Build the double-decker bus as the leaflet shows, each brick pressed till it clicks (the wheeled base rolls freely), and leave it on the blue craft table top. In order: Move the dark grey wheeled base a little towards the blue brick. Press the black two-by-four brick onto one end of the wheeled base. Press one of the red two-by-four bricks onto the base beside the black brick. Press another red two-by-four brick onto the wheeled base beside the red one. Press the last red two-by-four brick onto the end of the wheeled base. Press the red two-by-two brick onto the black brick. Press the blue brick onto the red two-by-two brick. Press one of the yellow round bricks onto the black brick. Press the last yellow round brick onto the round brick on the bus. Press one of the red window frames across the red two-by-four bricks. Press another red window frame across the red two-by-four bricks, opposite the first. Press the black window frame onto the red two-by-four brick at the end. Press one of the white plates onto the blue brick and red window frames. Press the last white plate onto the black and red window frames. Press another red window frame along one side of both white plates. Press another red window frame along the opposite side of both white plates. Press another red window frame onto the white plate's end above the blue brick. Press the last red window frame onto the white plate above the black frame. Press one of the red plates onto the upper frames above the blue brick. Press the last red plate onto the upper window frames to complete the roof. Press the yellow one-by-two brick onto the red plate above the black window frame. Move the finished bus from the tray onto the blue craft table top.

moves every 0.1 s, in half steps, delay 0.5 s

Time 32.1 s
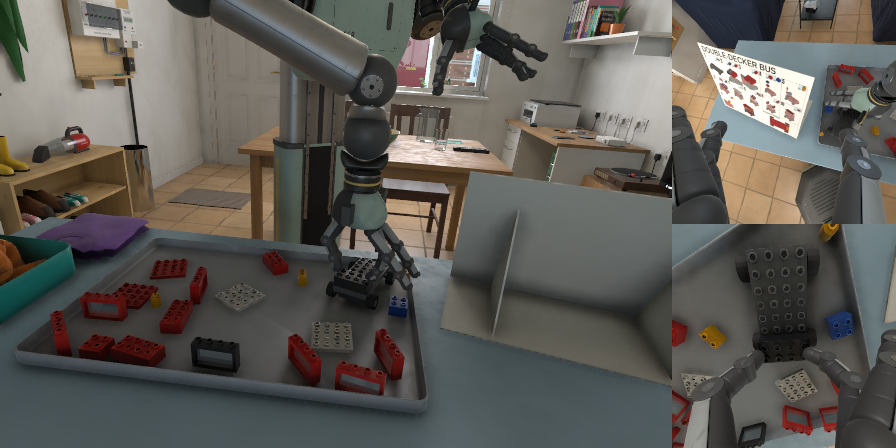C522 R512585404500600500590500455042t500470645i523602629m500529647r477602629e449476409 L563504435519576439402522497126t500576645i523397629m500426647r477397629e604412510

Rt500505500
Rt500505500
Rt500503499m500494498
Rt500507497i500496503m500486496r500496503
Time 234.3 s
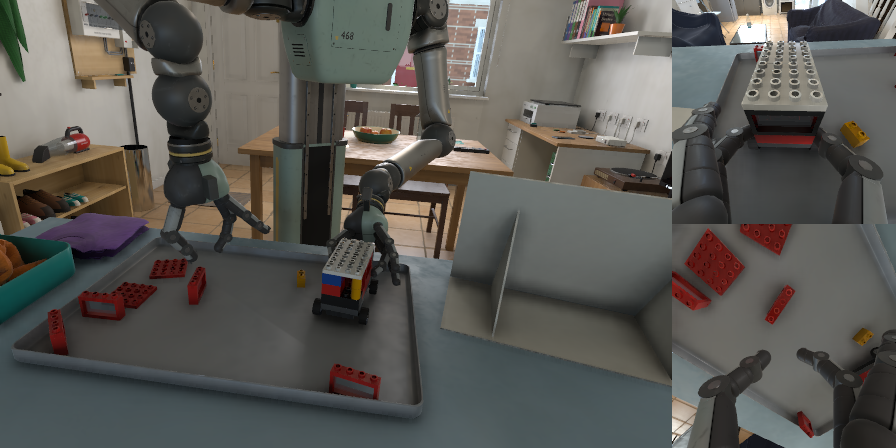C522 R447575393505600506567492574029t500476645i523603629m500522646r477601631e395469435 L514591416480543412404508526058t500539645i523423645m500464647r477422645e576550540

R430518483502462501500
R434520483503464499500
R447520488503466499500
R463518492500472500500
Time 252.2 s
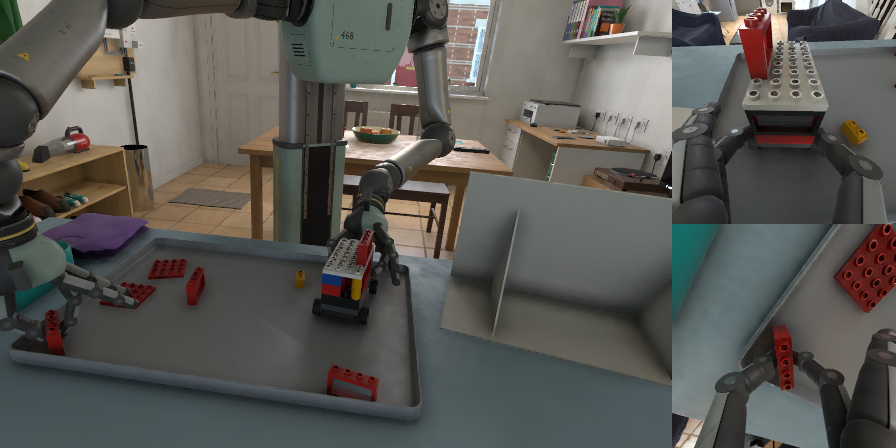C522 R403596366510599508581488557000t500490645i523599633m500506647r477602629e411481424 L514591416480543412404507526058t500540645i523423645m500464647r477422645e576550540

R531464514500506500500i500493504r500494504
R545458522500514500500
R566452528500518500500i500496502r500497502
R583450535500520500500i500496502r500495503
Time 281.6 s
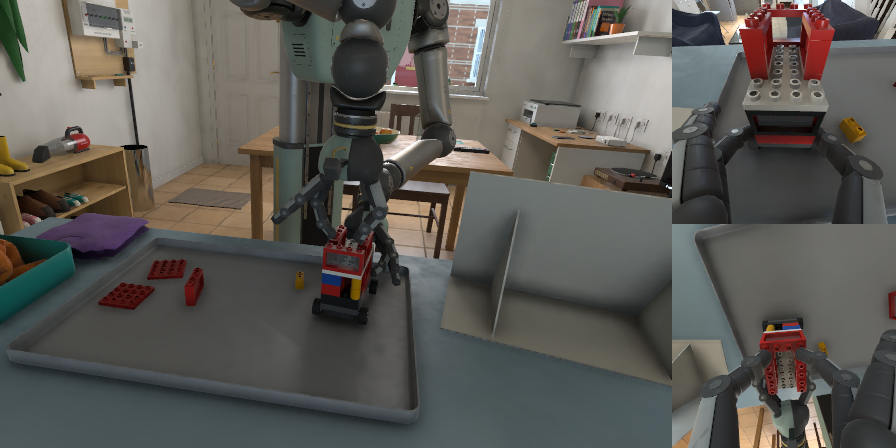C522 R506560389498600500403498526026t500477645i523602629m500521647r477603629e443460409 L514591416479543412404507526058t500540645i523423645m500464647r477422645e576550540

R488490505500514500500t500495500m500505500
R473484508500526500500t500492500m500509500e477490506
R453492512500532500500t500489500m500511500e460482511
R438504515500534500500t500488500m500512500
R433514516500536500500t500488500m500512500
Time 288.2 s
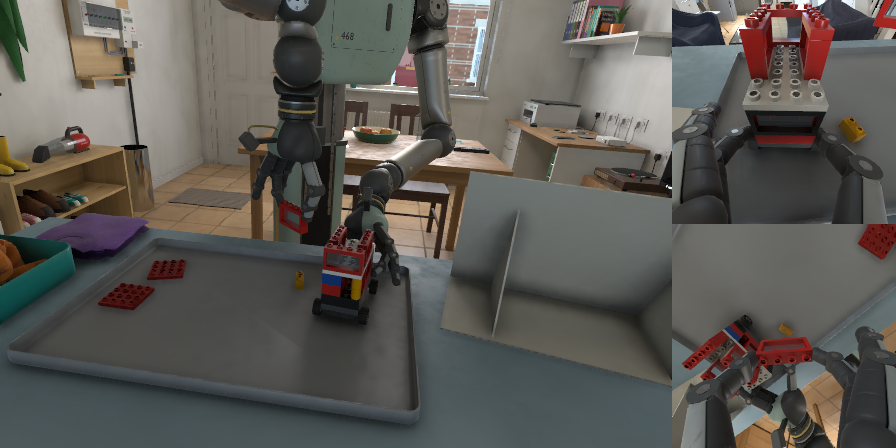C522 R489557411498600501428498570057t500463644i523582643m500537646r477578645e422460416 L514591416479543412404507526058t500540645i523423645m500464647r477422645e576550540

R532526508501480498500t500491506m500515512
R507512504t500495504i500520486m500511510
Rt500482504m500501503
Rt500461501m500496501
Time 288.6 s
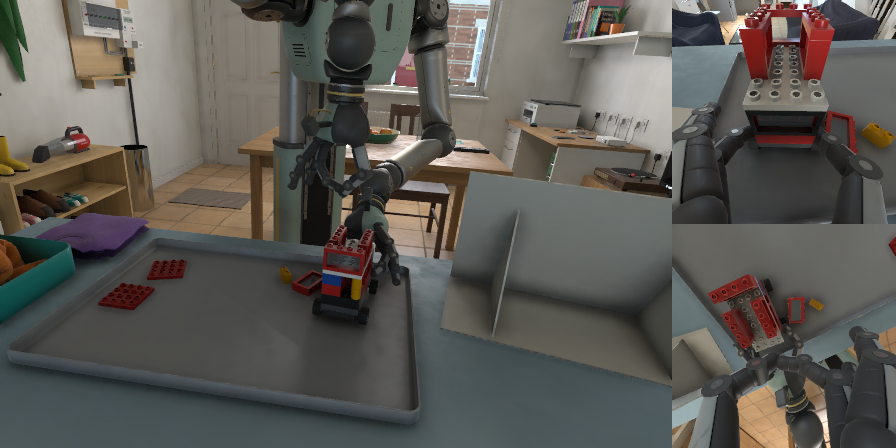C522 R509555416497600501410497544000t500488640i523579645m500500636r477578645e442453410 L514591416479543412404507526058t500540645i523423645m500464647r477422645e576550540

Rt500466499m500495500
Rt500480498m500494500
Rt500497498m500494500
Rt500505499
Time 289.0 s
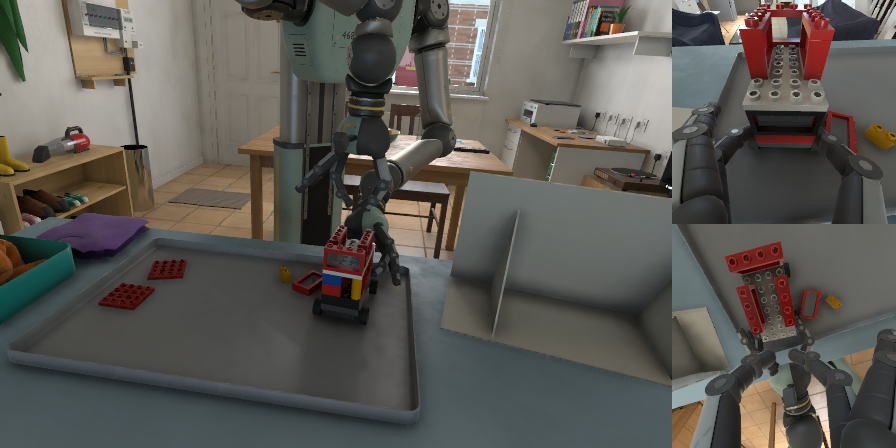C522 R511558416498600501408498539016t500479646i523602630m500512647r477601630e446455409 L514591416480543412404507526058t500540645i523423645m500464647r477422645e576550540

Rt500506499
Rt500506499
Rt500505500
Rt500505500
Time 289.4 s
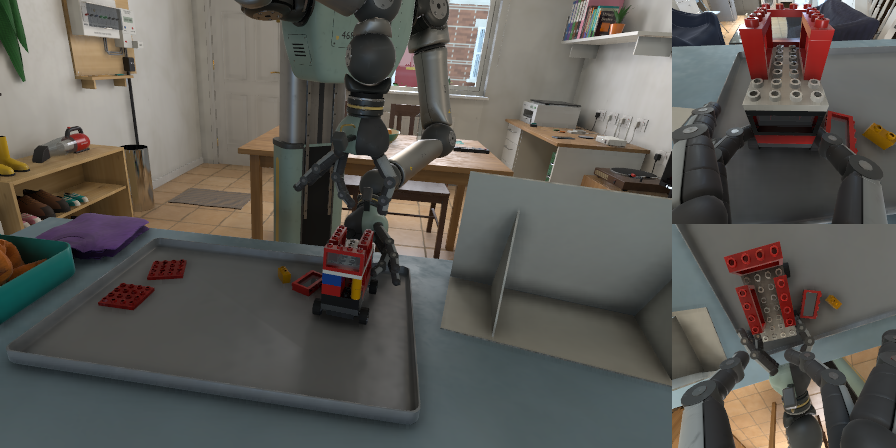C522 R511558416498600501408498539039t500449646i523603629m500506647r477602630e446455409 L514591416479543412404507526058t500540645i523423645m500464647r477422645e576550540

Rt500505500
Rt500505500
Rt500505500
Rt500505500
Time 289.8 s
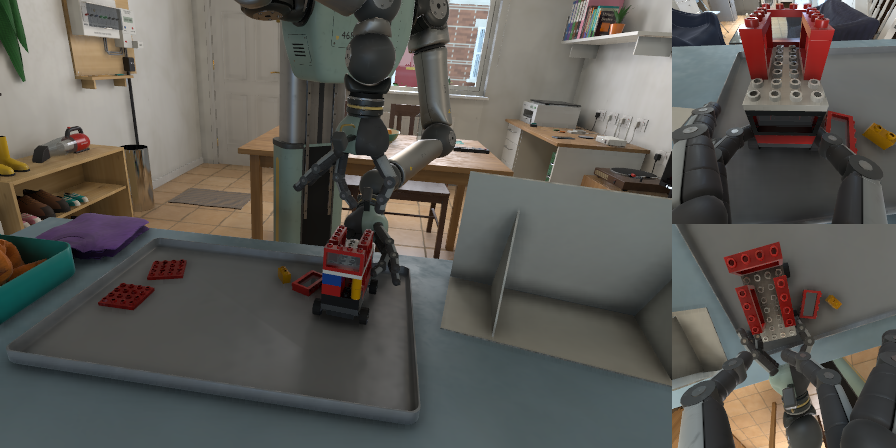C522 R511558416498600501408498539031t500456645i523603629m500504647r477602630e446455409 L514591416479543412404507526058t500540645i523423645m500464647r477422645e576550540

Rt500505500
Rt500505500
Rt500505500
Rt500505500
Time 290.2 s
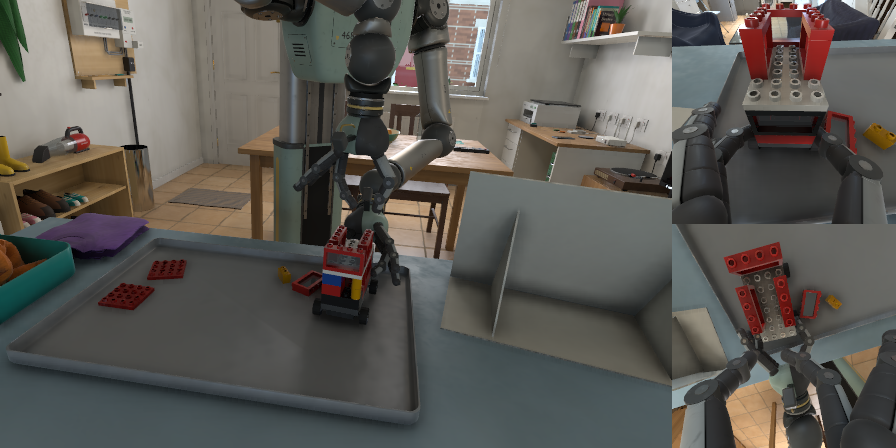C522 R511558416498600501408498539025t500461645i523603629m500504647r477602630e446455409 L514591416479543412404507526058t500540645i523423645m500464647r477422645e576550540

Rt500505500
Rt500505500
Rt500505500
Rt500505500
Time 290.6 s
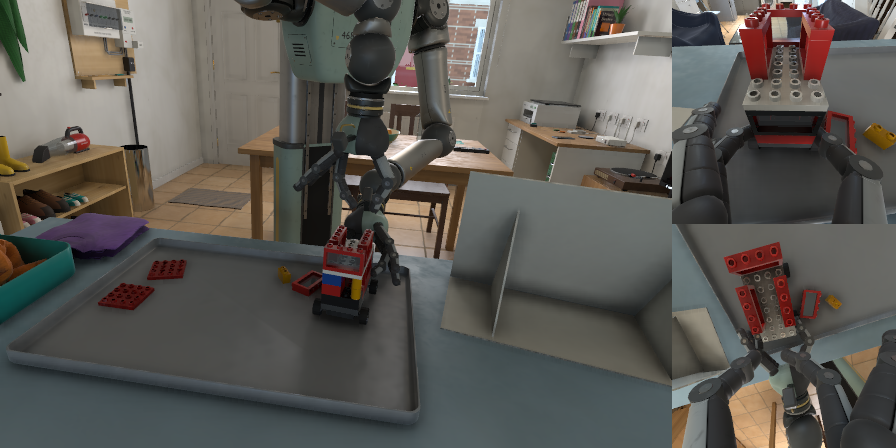C522 R511558416498600501408498539020t500466645i523603629m500504647r477602630e446455409 L514591416479543412404507526058t500540645i523423645m500464647r477422645e576550540

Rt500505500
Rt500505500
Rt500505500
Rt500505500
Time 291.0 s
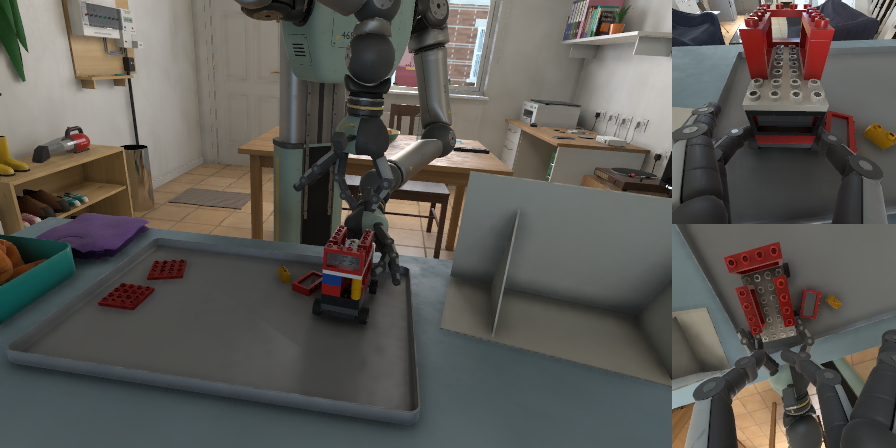C522 R511558416498600501408498539015t500471645i523603629m500504647r477602630e446455409 L514591416479543412404507526058t500540645i523423645m500464647r477422645e576550540

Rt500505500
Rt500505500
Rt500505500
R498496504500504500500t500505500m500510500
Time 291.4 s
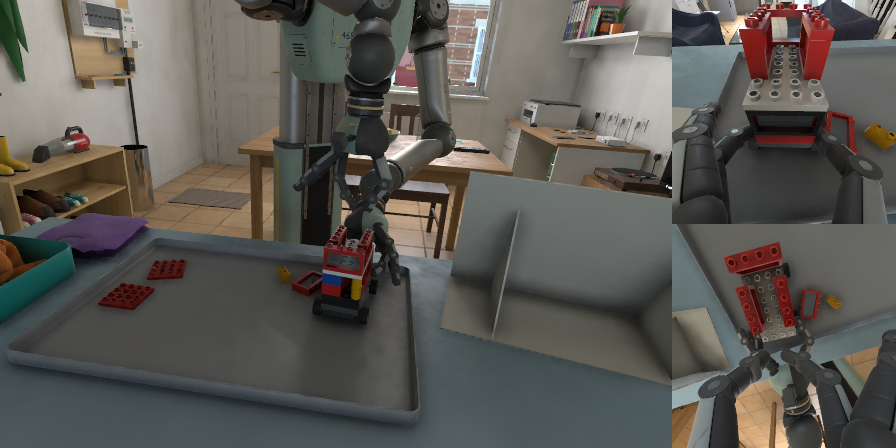C522 R511558416498600501408498539010t500476645i523603629m500504647r477602630e446455409 L514591416479543412404507526058t500540645i523423645m500464647r477422645e576550540

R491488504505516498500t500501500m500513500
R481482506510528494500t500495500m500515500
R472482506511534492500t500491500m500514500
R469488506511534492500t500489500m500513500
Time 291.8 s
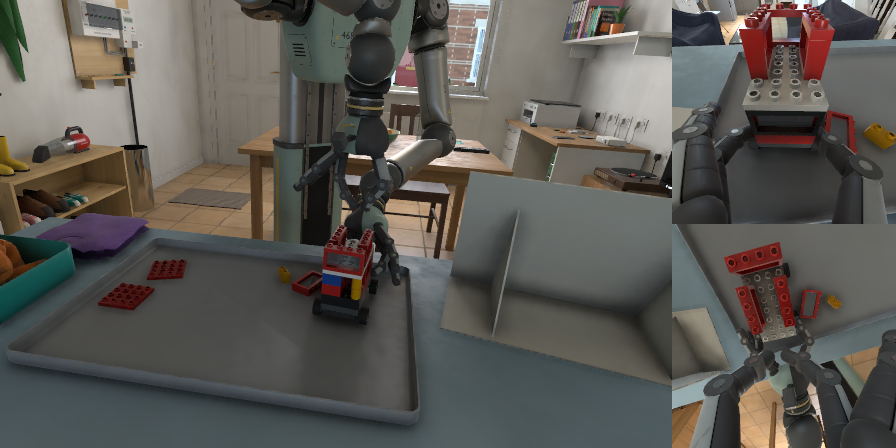C522 R511558416498600501408498539005t500481645i523603629m500504647r477602630e446455409 L514591416479543412404507526058t500540645i523423645m500464647r477422645e576550540

R469498508509532491500t500488500m500513500
R469504508509534491500t500487500m500512500
R469508506509534491500t500487500m500512500
R471514507509534491500t500487500m500512500
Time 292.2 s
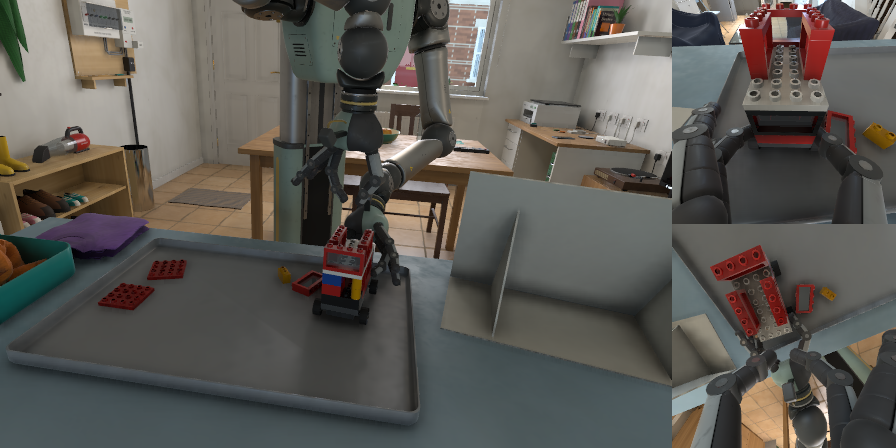C522 R507555417502600507416498555021t500480645i523603629m500518647r477602630e438456411 L514591416479543412404507526058t500540645i523423645m500464647r477422645e576550540

R473518508507534490500t500487500m500512500
R474520507506532489500t500489500m500510500
R477522506506532489500
R478524507504534488500
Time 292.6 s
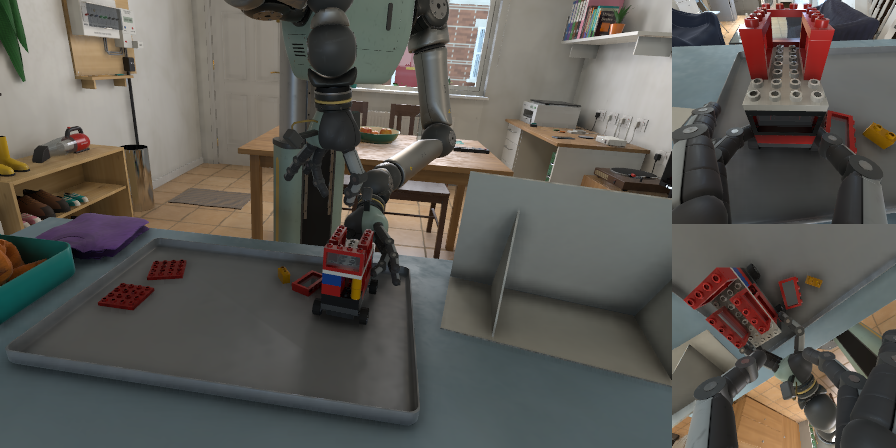C522 R501555418511599513432498574049t500466645i523603629m500533647r477602630e424459415 L514591416479543412404507526058t500540645i523423645m500464647r477422645e576550540

R481524506504534488500
R480526508505534487500
R482528509503532486500
R483528507502532488500
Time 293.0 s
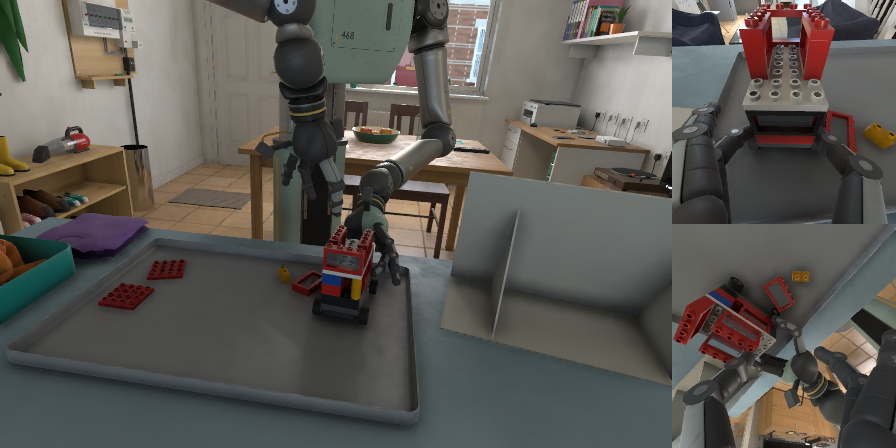C522 R495560419522597514453498588073t500454645i523603629m500545647r477602630e411465422 L514591416479543412404507526058t500540645i523423645m500464647r477422645e576550540

R486528506502534488500
R486528506500534487500
R485528508499534486500
R486528506498532487500
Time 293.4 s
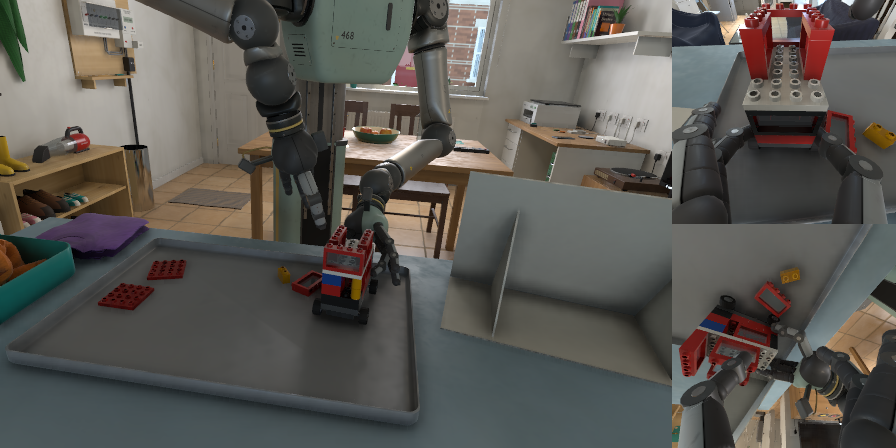C522 R491566420534594509476499597076t500452645i523603629m500546647r477602630e401469430 L514591416479543412404507526058t500540645i523423645m500464647r477422645e576550540

R486528506498532487500
R487528507498534487500
R490528506496534486500
R491528504495532488500
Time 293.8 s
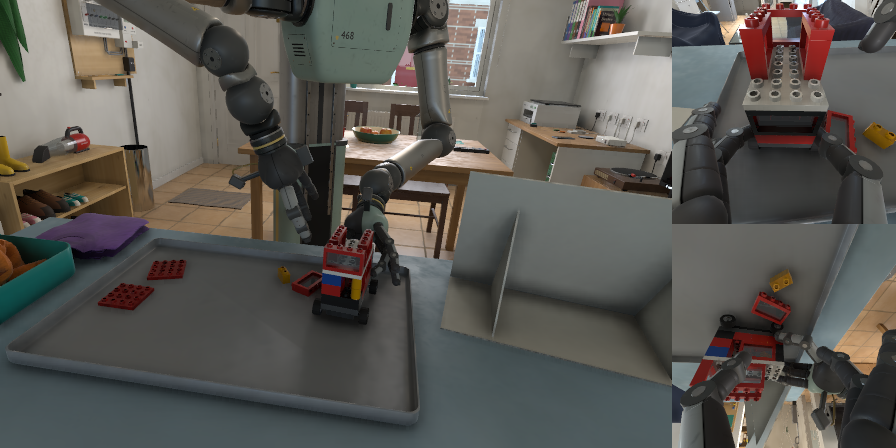C522 R488573420544590500502499600076t500452645i523603629m500546647r477602630e393471438 L514591416479543412404507526058t500540645i523423645m500464647r477422645e576550540

R492528503496528491500
R495524502496522491500
R496514503
R498504504498504499500
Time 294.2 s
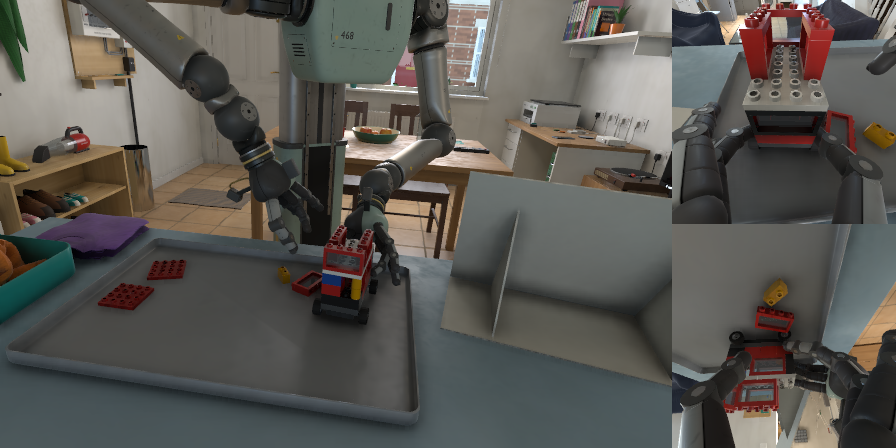C522 R486579421550585487527499596076t500452645i523603629m500546647r477602630e389472443 L514591416479543412404507526058t500540645i523423645m500464647r477422645e576550540

hold
R501498503
hold
hold
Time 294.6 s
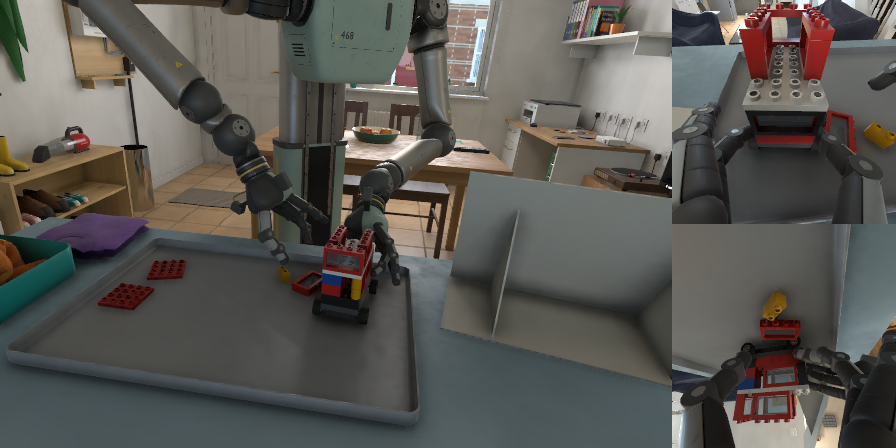C522 R484584420552582476541500591076t500452645i523603629m500546647r477602630e389474443 L514591416479543412404507526058t500540645i523423645m500464647r477422645e576550540

R506512497
R514526494
R520538492
R520540492e532528469
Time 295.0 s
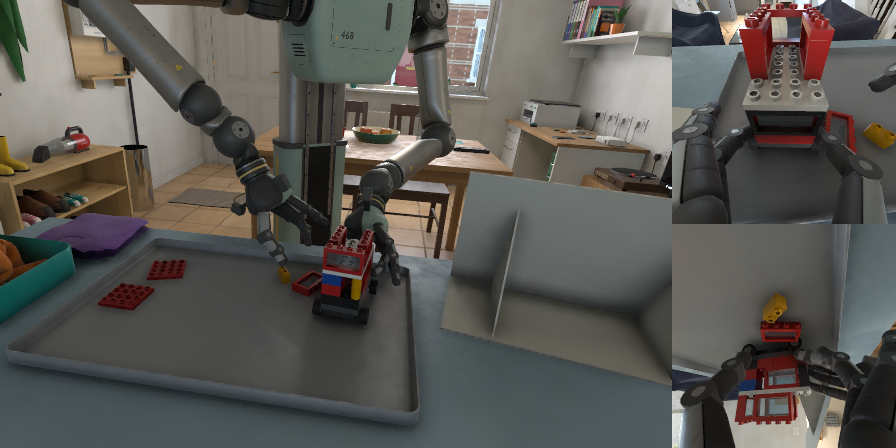C522 R484584420552582476542500591076t500452645i523603629m500546647r477602630e389474443 L514591416479543412404507526058t500540645i523423645m500464647r477422645e576550540

R517538493
R514532496
R511522497
R505514498
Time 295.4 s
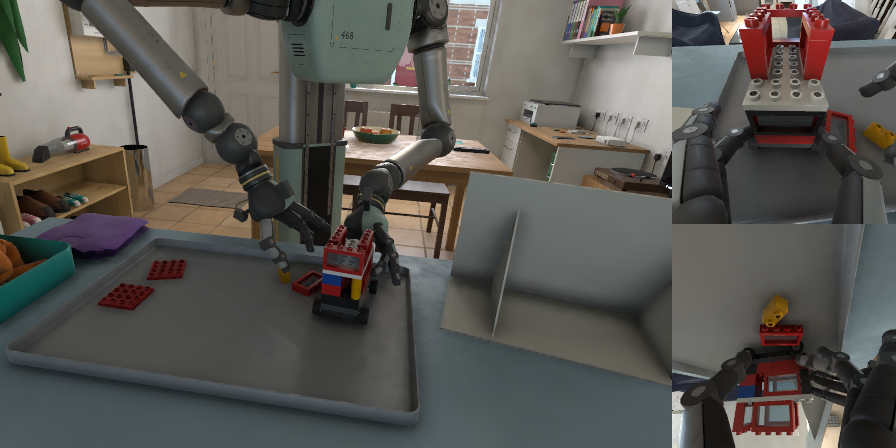C522 R486590419552582476542500591076t500452645i523603629m500546647r477602630e394476437 L514591416479543412404507526058t500540645i523423645m500464647r477422645e576550540

hold
R501500503
Rt500502500m500499500
Rt500505500m500496500
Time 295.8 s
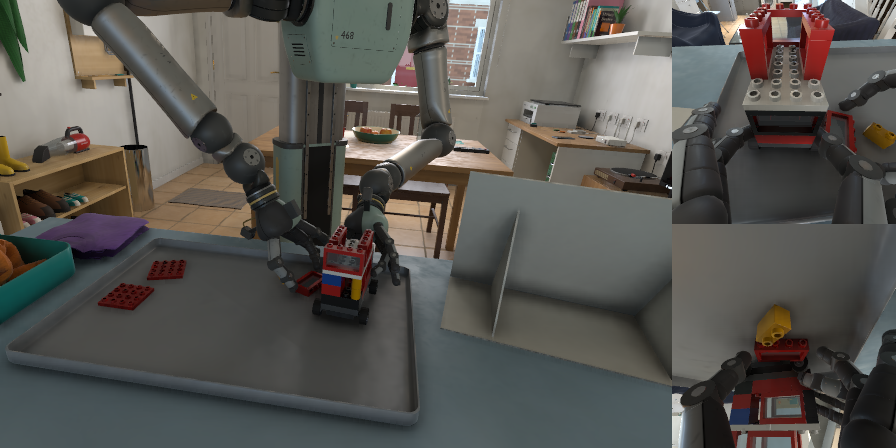C522 R490597417552582476542500591076t500452645i523603629m500546647r477602630e399481433 L514591416479543412404507526058t500540645i523423645m500464647r477422645e576550540

hold
Rm500496500
Rt500504500m500495500
Rt500504500m500495500
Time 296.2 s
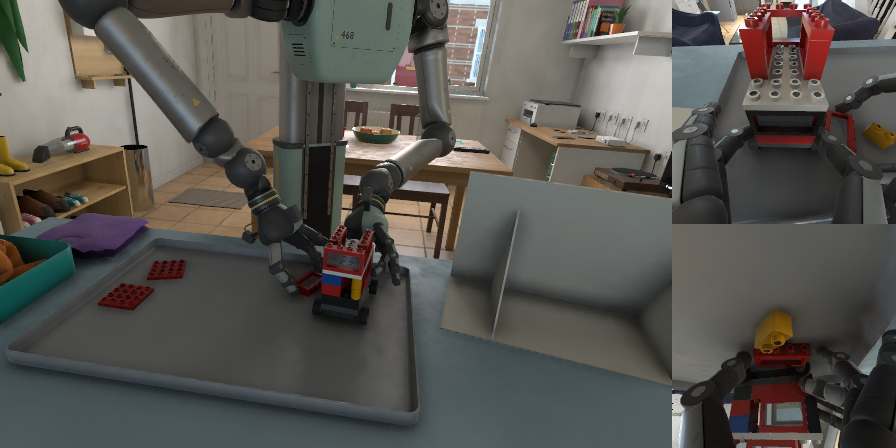C522 R490598417552582476542500591076t500452645i523603629m500546647r477602630e400482432 L514591416479543412404507526058t500540645i523423645m500464647r477422645e576550540

Rt500504500m500495500
Rt500504500m500495500
Rt500502499m500496499
Rt500507499i500496503m500489498r500497503
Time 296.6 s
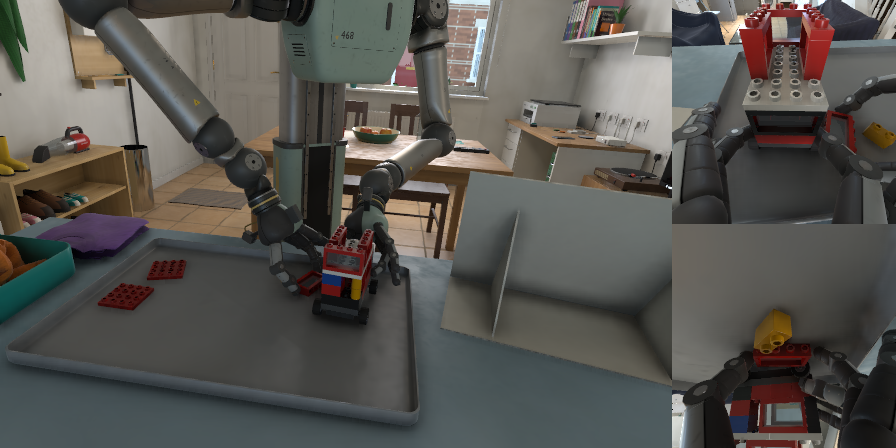C522 R490598417552582476542500591067t500457645i523603629m500541647r477602630e400482432 L514591416479543412404507526058t500540645i523423645m500464647r477422645e576550540

Rt500512498i500494505m500481496r500494505
Rt500514498i500494505m500480496
R499494502t500515498i500494505m500479496r500494505
R492482503i500494505r500494505
R481470501i500493505r500493505
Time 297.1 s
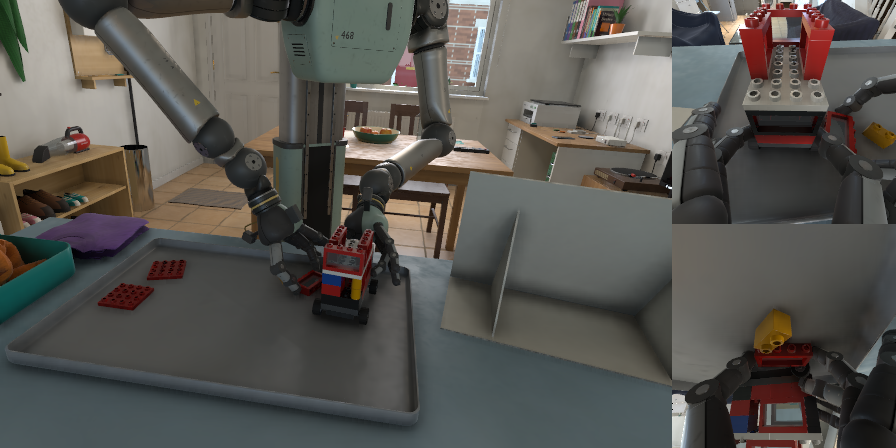C522 R490598417552582476542500591061t500459645i523602630m500537647r477602630e400482432 L514591416479543412404507526058t500540645i523423645m500464647r477422645e576550540

R462462500i500493505 L501498503
R444458500i500493504
R435462499i500493504r500496503
R439474500i500493504r500495503
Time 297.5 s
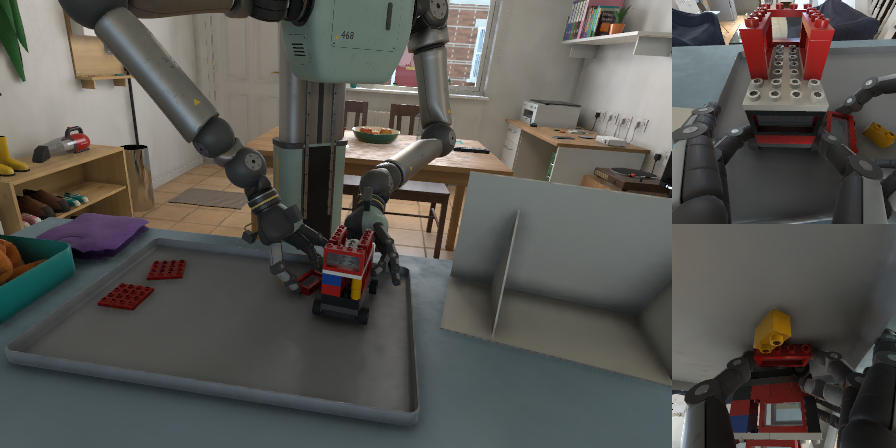C522 R490597417552582476542500591059t500460645i523596634m500536646r477596635e399481433 L514591416479543412404507526058t500540645i523423645m500464647r477422645e576550540

R455484499503504504500i500493504r500496502
R472490501505508507500i500494503r500499500
R486494501510516512500r500499501
R491496500513522518500i500497501r500496502
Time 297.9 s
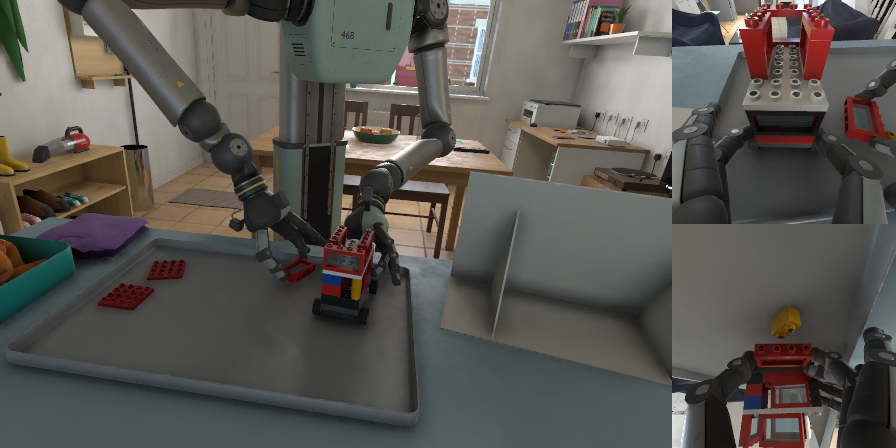C522 R480589417552582476542500591059t500460645i523588640m500536646r477589639e389474443 L514591416479543412404507526058t500540645i523423645m500464647r477422645e576550540

R494496499517524520500i500498501r500497502
R494494499517526520500r500501499
R493494501517526518500r500500499
R493496501518524517500
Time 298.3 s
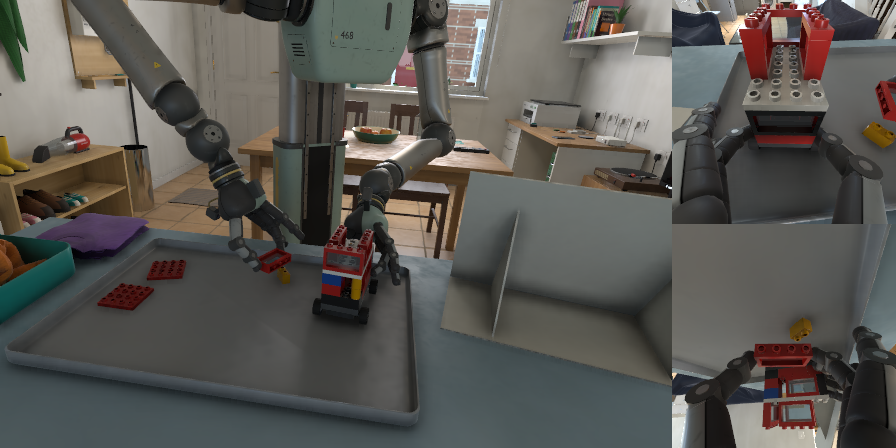C522 R471586416548585476546499589059t500460645i523581644m500536646r477585642e385470448 L514591416479543412404507526058t500540645i523423645m500464647r477422645e576550540

R494496499520526517500i500499500r500498501
R494496499520526517500r500495502
R492496498521526516500
R491496500522526514500
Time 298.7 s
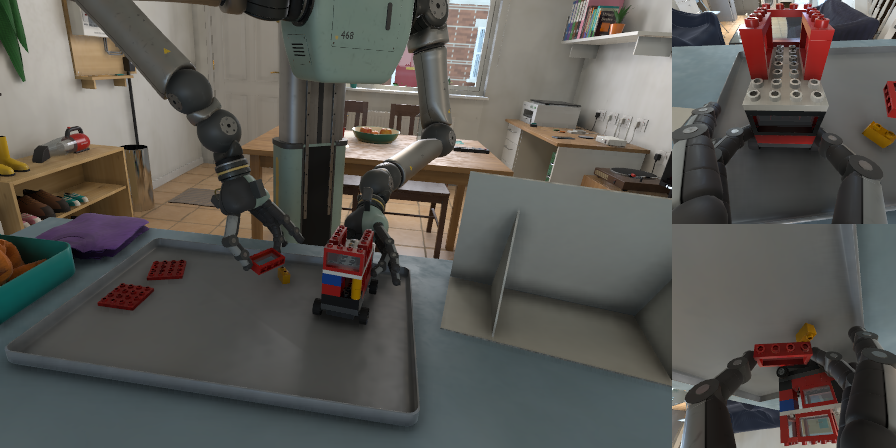C522 R469586416529594480564496577058t500460645i523578645m500536646r477584643e388472444 L514591416479543412404507526058t500540645i523423645m500464647r477422645e576550540

R491496500523526512500
R491496500523526512500
R491496500523526512500
R493496501522524509500
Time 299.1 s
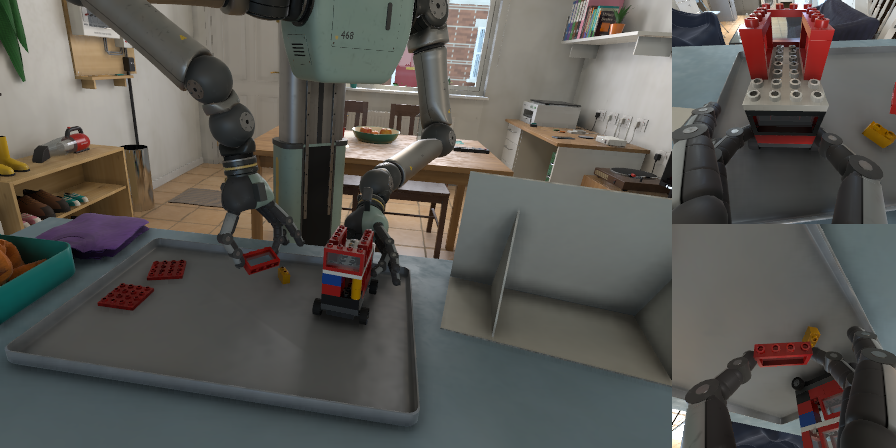C522 R467586416515598491578494563058t500460645i523577645m500536646r477579644e394474436 L514591416479543412404507526058t500540645i523423645m500464647r477422645e576550540

R492496498523524508500
R492498498524526506500
R490498497527526505500
R489498499527524505500
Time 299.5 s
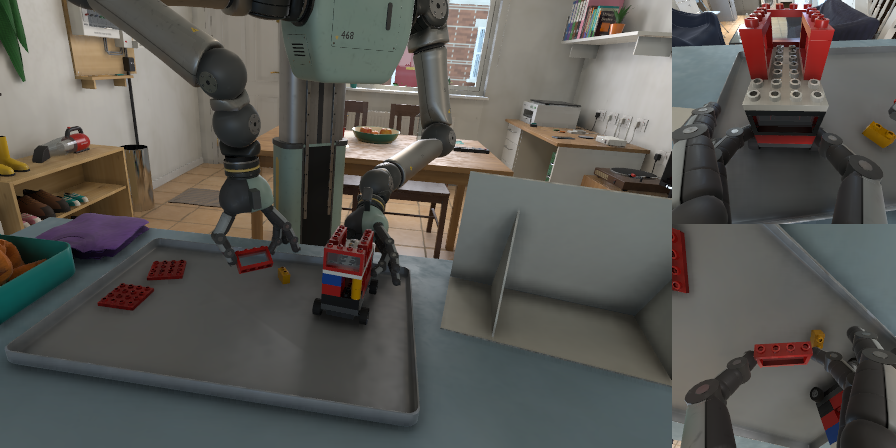C522 R464585415506600506589492545058t500461645i523577645m500536646r477578645e400475431 L514591416479543412404507526058t500540645i523423645m500464647r477422645e576550540

R489498499525524504500
R491500500524526501500
R489500499525526500500
R489500499525526500500
